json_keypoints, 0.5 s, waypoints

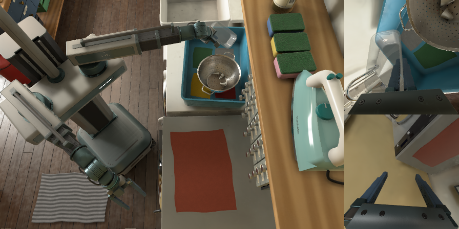R 681 -121 203, 65 5 -76, 14 97 18, 80. L 361 766 193, -3 60 -80, -7 -80 -60, 7. Camera 875 -4 1273, -31 24 -92, 71 70 -6
{"right": {"points": [602.6, -126.9, 293.4, 674.0, -169.6, 193.5, 687.8, -72.3, 211.8]}, "left": {"points": [364.6, 692.9, 288.3, 360.4, 754.9, 184.8, 362.2, 776.1, 200.9]}}

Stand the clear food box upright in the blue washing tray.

{"right": {"points": [602.5, -127.0, 293.4, 674.0, -169.7, 193.6, 687.8, -72.4, 211.9]}, "left": {"points": [339.3, 709.2, 285.5, 360.5, 764.5, 180.4, 354.7, 784.5, 192.5]}}
